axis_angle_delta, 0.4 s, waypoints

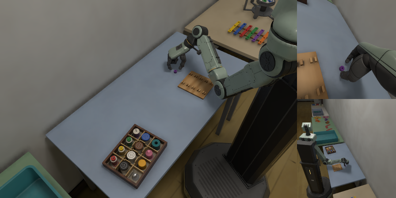R 138 -552 39, 0 0 -100, 92 -40 0, 22, tips 19 28 148, 20 85 150, 8 52 89, -13 48 79. Base. Camera 713 352 1025, -25 -59 -77, -90 43 -4

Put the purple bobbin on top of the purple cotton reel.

position: -0.1 0.1 -1.9; rotation: -0.05 0.05 -1.00 0.5; gripper: 1.6; thumb: 0.0 0.4 0.0; index: 0.0 -0.5 0.0; middle: 0.0 0.0 0.0; ring: 0.0 0.0 -0.1
base: 0.0 0.0 0.0
